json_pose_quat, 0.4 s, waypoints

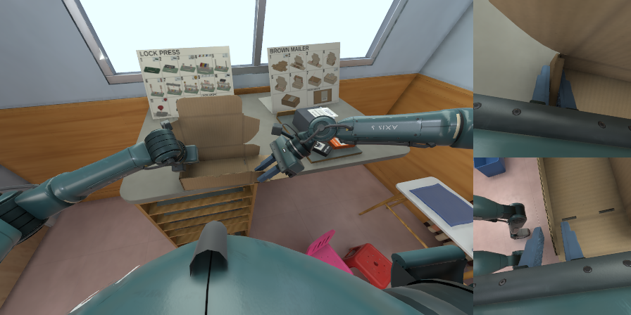R 402 -121 48, 0 68 -74, 100 1 1, 27. L 502 119 28, 55 0 -83, 1 -100 0, 9. Base. Head -7 46. Camera 108 -10 435, 69 -8 -72, -12 -99 0
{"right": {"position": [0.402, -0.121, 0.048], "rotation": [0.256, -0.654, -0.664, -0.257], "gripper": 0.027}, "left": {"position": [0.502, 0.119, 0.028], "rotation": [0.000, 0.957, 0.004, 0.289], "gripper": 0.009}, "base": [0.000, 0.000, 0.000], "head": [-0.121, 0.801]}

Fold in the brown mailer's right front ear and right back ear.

{"right": {"position": [0.417, -0.151, 0.041], "rotation": [0.212, -0.756, -0.544, -0.298], "gripper": 0.057}, "left": {"position": [0.503, 0.119, 0.021], "rotation": [0.002, 0.959, 0.002, 0.285], "gripper": 0.000}}
